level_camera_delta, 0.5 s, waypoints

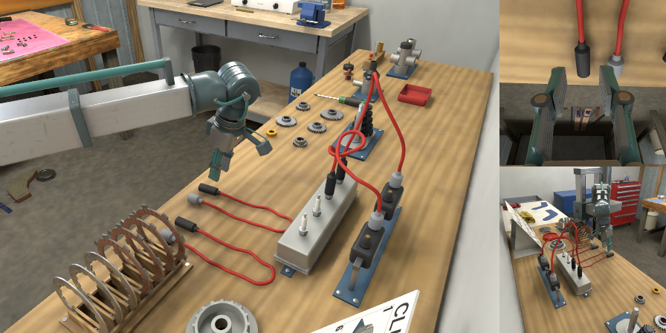R -69 504 698, -21 97 10, -45 -1 -89, 33. Base. Camera 1438, 0 58 82, 100 0 0

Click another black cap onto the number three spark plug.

R473564514511499520500 B500500500
